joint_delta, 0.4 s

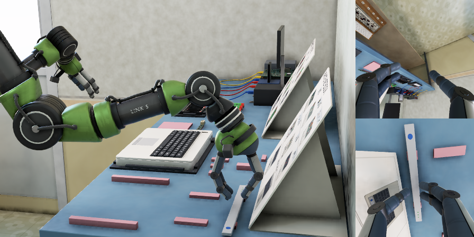R joints 15 21 86 -11 -68 -164, 632 -387 51, 0 0 -100, -86 51 0, 18, tips 0 -18 146, 12 17 147, -12 17 147. L joints 15 -14 134 -48 -90 -84, 415 418 137, 49 28 -83, -40 91 8, 59, tips 0 39 146, 12 -37 147, -12 -37 147. Torso joints 630. Base. Camera 222 -1399 503, 26 93 -26, 96 -28 -3

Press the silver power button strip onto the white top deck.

R500494479498526505499t500502500i500498500m500498500 L500500500500500500501t500501500i500500500m500500500 B500500500
